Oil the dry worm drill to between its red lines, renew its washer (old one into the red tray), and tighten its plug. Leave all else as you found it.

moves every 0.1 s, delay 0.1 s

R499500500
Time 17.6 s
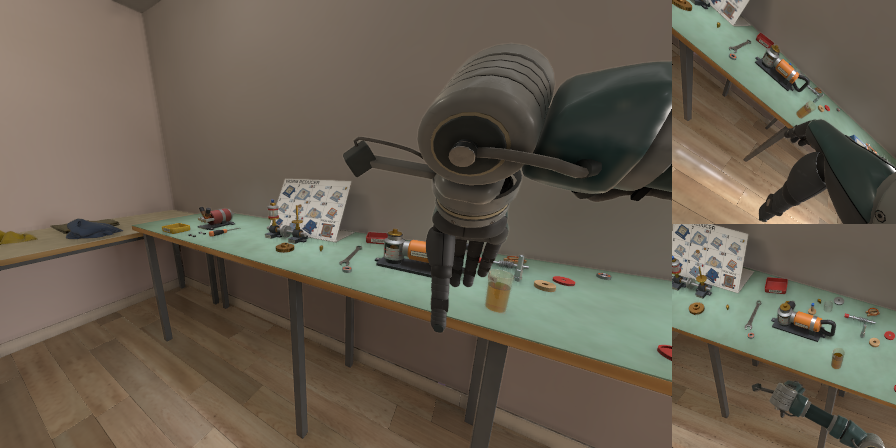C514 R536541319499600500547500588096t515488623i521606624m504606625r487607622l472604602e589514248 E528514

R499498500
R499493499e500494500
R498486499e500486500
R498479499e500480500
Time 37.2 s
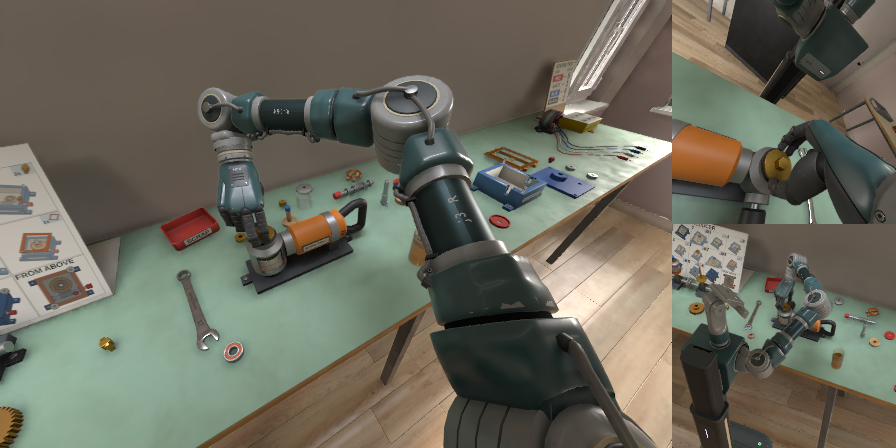C543 R463585339500600501533501406041t516519624i524575625m506575625r490540563l479539557e524530329 E470542

R499504499500446499500e475480486
R499504498500446499500e482479486
R500504499500447500500e491480488
R500504499499447500500e497477487
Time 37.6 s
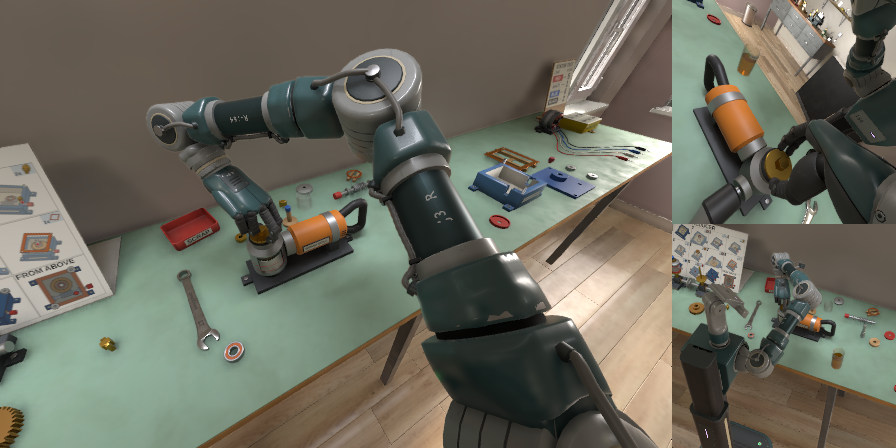C543 R463585339500600501589501455041t515520624i524575625m506576625r490540563l479539557e514522324 E470542

R500504499499446499500e504480490
R500504498500446499500e512485495
R500504498500447500500
R500504498500447500500
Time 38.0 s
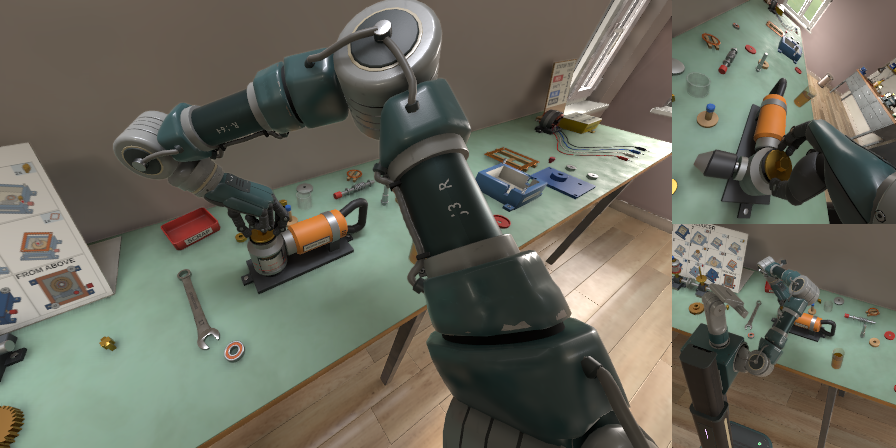C543 R464584339500600500596500530041t514519624i524575625m506576625r490540563l479539557e516513320 E470542

R500504498500446499500t502507499m500496500
R500504498500446499500
R500504498500447500500
R500504498500447500500
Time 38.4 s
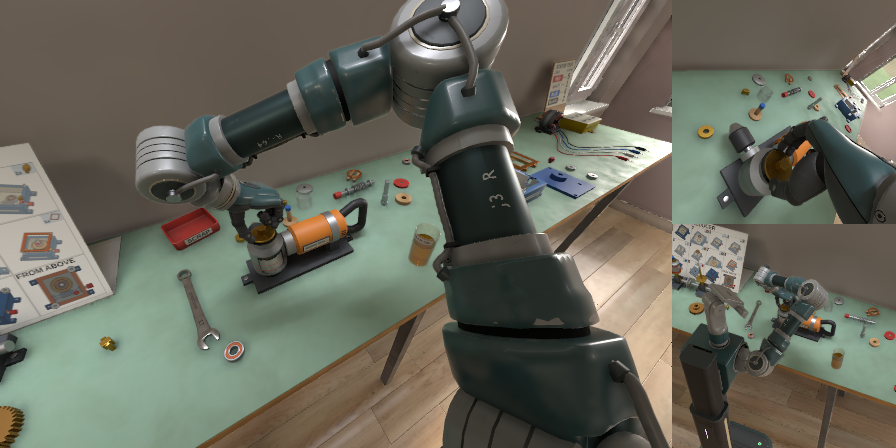C543 R463584339500600500548500588041t514519624i524575625m506575625r490540563l479539557e530511321 E470542

R500504498500446500500
R500504498500446500500
R500504498499447500500
R500504497500449500500e544524500
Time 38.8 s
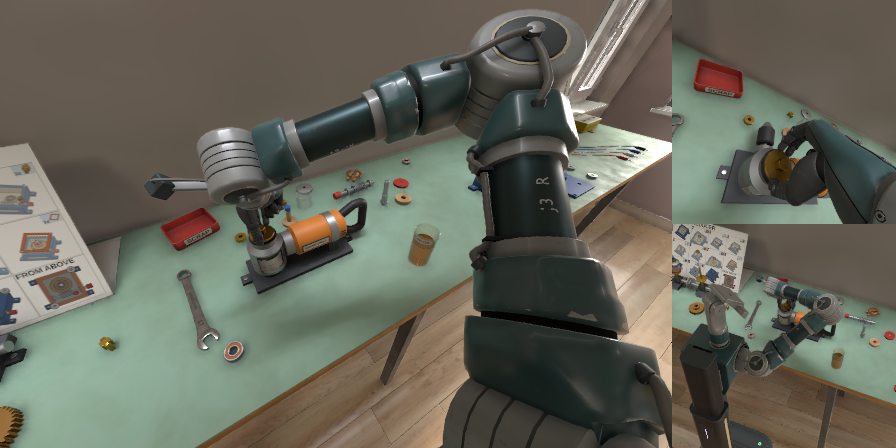C543 R463584339500600500474500597041t515518624i523574625m506575625r490540563l479539557e550517323 E470542

R500504497500451500500e537523499
R500504498500456500500e527522500
R500504498500462500500e518520501
R500504498500472501500e511516501
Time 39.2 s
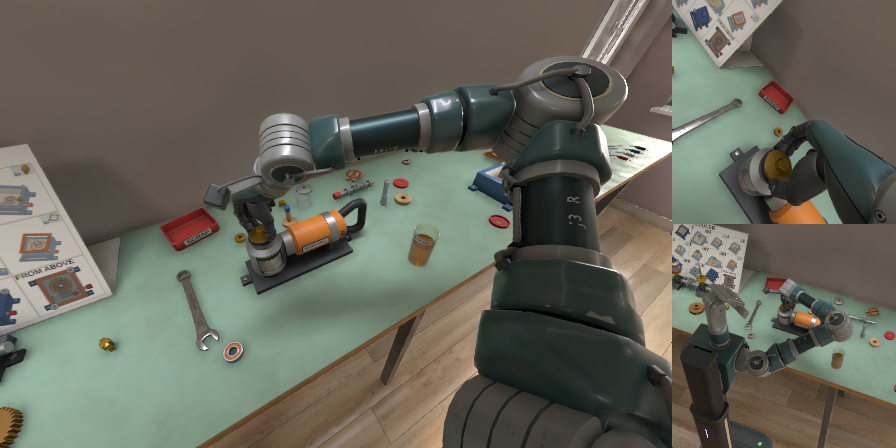C543 R463584339500600500418500558041t515519624i523575625m506575625r490540563l479539557e565525322 E470542

R499504499499481501500
R499504499499490500500
hold
hold
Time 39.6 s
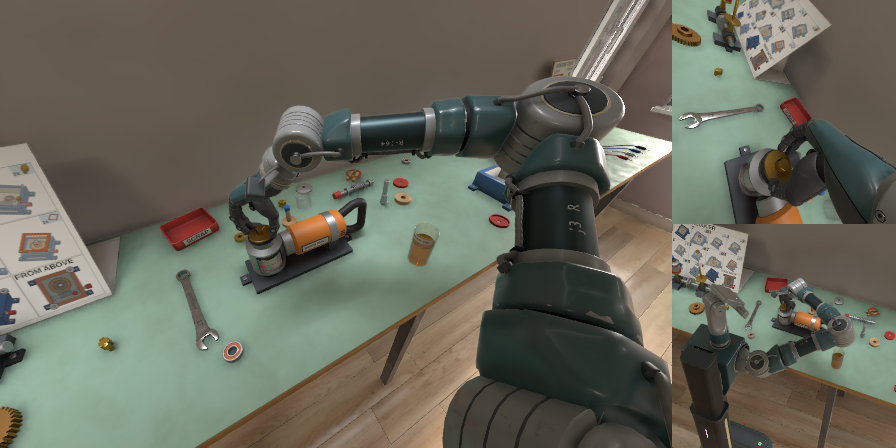C543 R463584339499600500405500531041t515518624i523574625m506574625r490540563l479539557e567529323 E470542

R500503498m500498500
R500502498500501500500t500503500i500499500m500499500
R500501498500503500500t500499500i500501500m500501500
R500499498500506500500
R500499498500512500500t500498500i500502500m500502500
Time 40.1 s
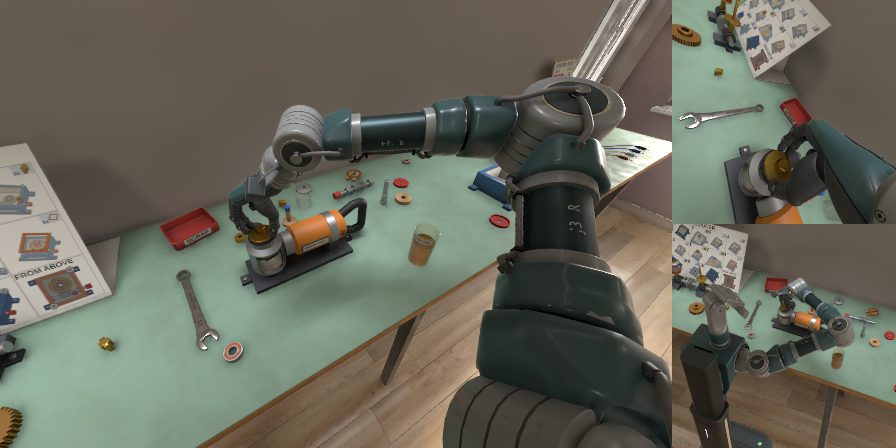C543 R463584339499600500406500533042t515517624i523574625m506575625r490540563l479539557e567529322 E470542

R500500498500518500500t500497500i500503500m500503500
R500500498501528499500t500495500i500505500m500506500
R499500499501538499500t500494500i500507500m500508500r500500501l500500501
R499499498500546500500i500506500r500500502l500500502
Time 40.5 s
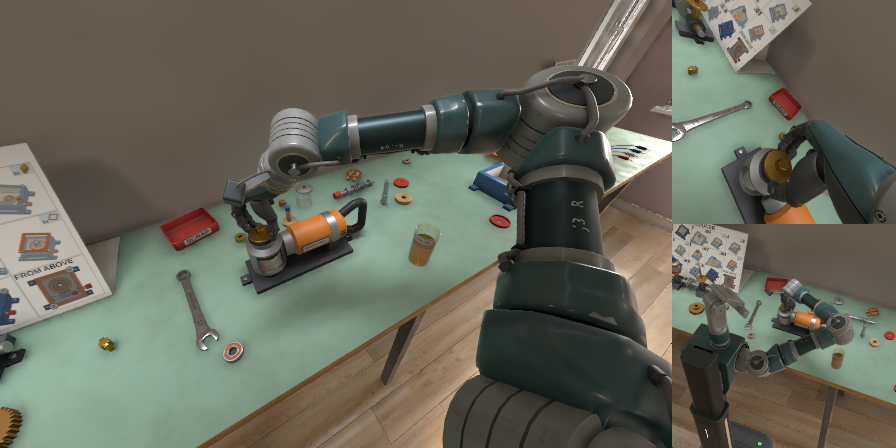C543 R463584339500600500418500557048t515514624i524578625m506578625r490540563l479539557e566525322 E470542

R499500499500552500500m500503500
R499500499501556500500r500500502
R499499499501557499500
R500499499500557499500e444484497
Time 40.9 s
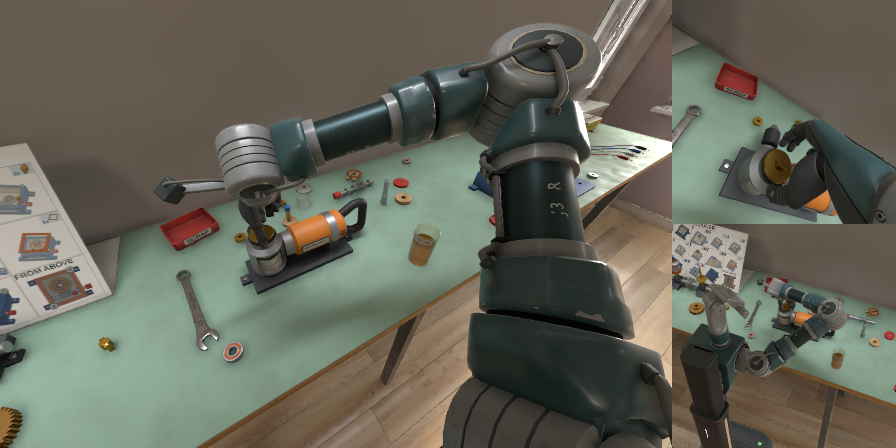C543 R463584339499600500476500597058t515510624i524583625m506584625r490540565l479539559e550517322 E470542

R500500499500557500500
R500500499500558500500
R500500499500558499500e455503497
R500500498500557499500
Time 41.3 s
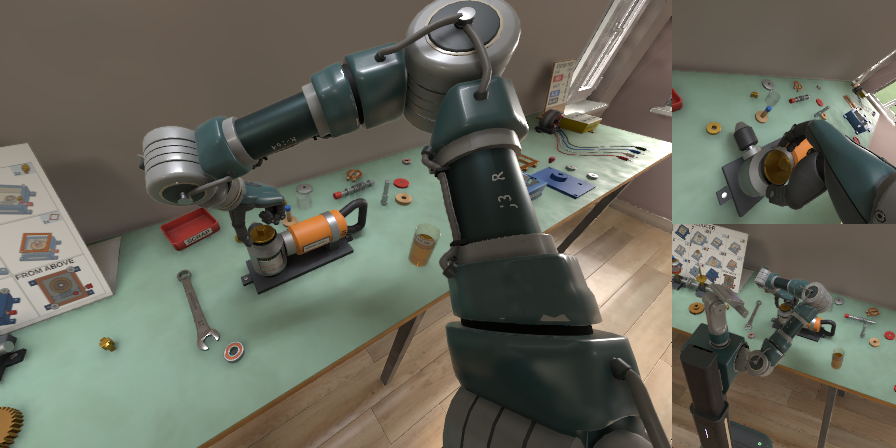C543 R463584339499600500555500584059t515510624i524583625m506584625r490540566l479539559e529513321 E470542

R499500498500557499500e466506496
R500500498500557500500
R499499498500557500500e481511501
R500500499500556500500
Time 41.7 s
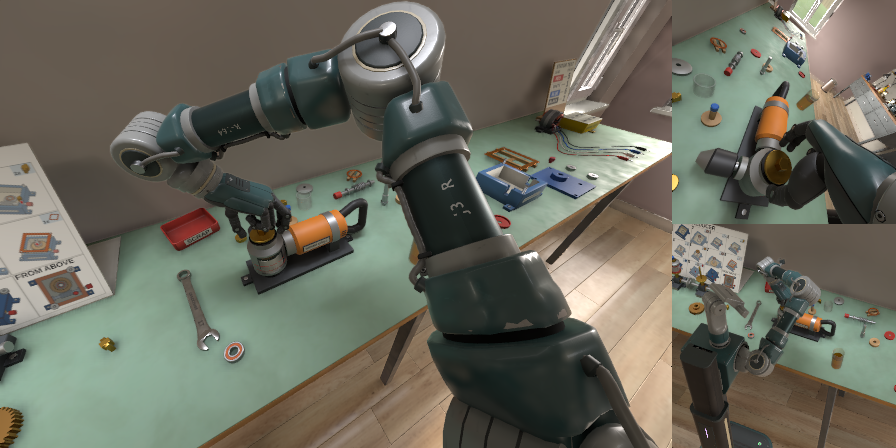C543 R464584339500600500599500515059t515510624i524583625m506584625r490540566l479539559e515515320 E470542

R500500499500556500500
R500500499501557500500
R500500498501557500500e513507507
R500499498500556500500
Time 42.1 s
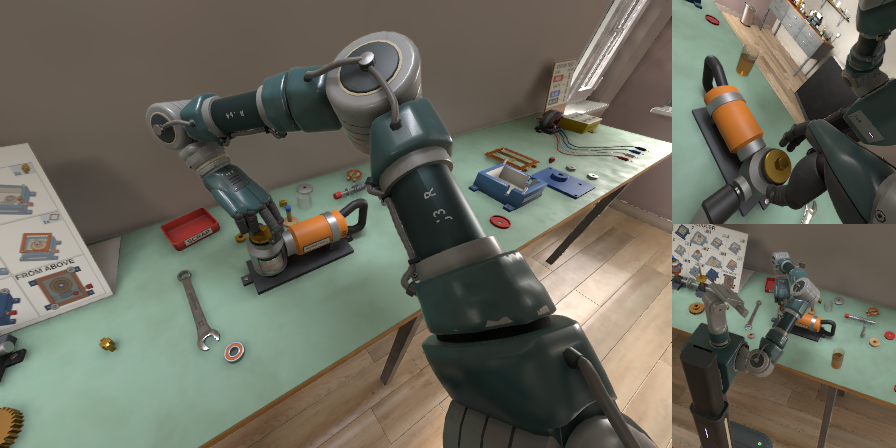C543 R464584339500600500578500438059t515510624i524583625m506584625r490540566l479539559e514520322 E470542

R500499498500556501500
R500499498501557501500e542504509
R500499498501557500500e551508509
R500499498500557500500e555507505
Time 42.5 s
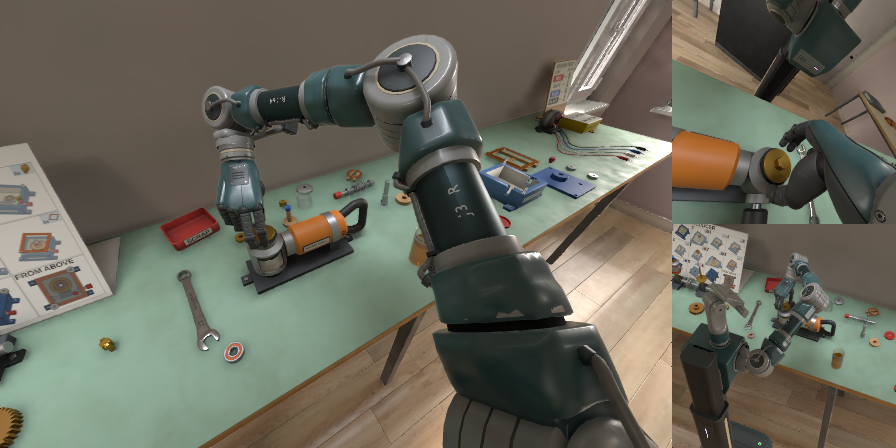C543 R463584339500600500507500400059t515510624i524583625m506584625r490540566l479539559e527521325 E470542

R500500498500557501500e555504500
R500500497501557501500e556502494
R500499497502557501500
R499499497501552501500e540490486
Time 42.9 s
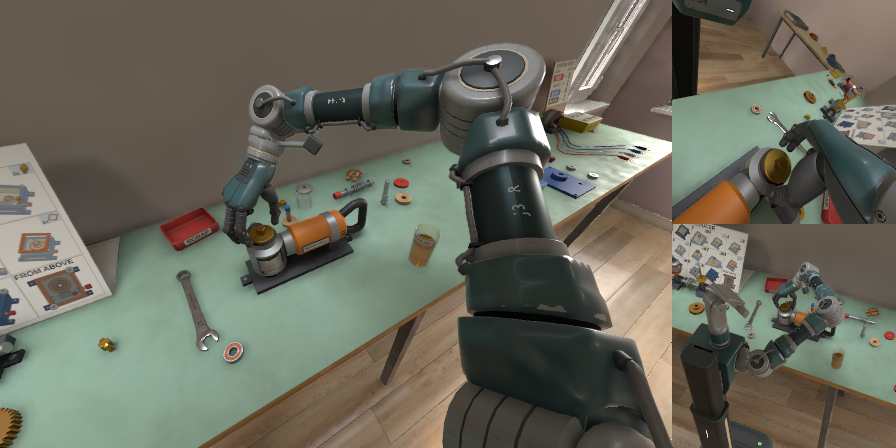C543 R463584339501600499431500428059t515510624i524583625m506584625r490540566l479539559e549522325 E470542

R499499497501543501500e530494489
R499500498501532501500t500506500i500495500m500495500e520497492
R499501499501521500500
R500502498500513500500i500495500m500495500
